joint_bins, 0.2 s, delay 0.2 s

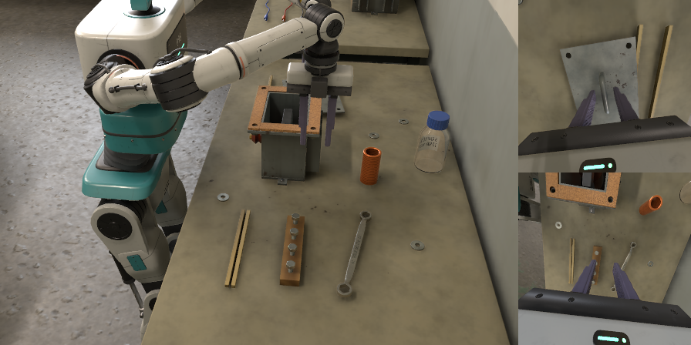R joints 122 43 -106 82 -68 99 -51, 501 -275 1134, 0 0 -100, 100 -2 0, 41. L joints 113 54 -125 91 -76 75 -51, 490 351 944, -1 0 -100, -99 -15 1, 43. Torso joints 391. Base. Camera 484 -1299 1784, -8 80 -59, 99 10 0

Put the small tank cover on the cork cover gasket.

128 128 128 128 128 128 128 82 128 128 128 128 128 128 128 3 128 128 128 128
